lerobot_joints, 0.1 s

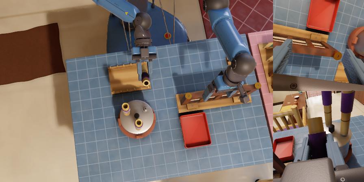R joints -22 -30 133 -61 -54 59, 433 -243 249, 88 -41 -25, -41 -91 4, 30. L joints -20 39 82 12 -107 -171, 632 -31 266, 16 -28 -95, -29 -93 22, 94. Torso joints 738. Camera 697 -427 1485, -18 10 -98, 47 88 0
{"right_j1.pos": -22.1, "right_j2.pos": -29.9, "right_j3.pos": 133.0, "right_j4.pos": -61.0, "right_j5.pos": -54.2, "right_j6.pos": 59.5, "right_grip.pos": 32, "left_j1.pos": -19.8, "left_j2.pos": 39.3, "left_j3.pos": 82.2, "left_j4.pos": 12.4, "left_j5.pos": -106.7, "left_j6.pos": -170.8, "left_grip.pos": 100, "t1.pos": 737.5}

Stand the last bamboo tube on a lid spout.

{"right_j1.pos": -21.9, "right_j2.pos": -29.3, "right_j3.pos": 131.5, "right_j4.pos": -72.1, "right_j5.pos": -50.5, "right_j6.pos": 67.4, "right_grip.pos": 1, "left_j1.pos": -19.7, "left_j2.pos": 39.3, "left_j3.pos": 82.1, "left_j4.pos": 12.4, "left_j5.pos": -106.7, "left_j6.pos": -170.8, "left_grip.pos": 100, "t1.pos": 737.5}
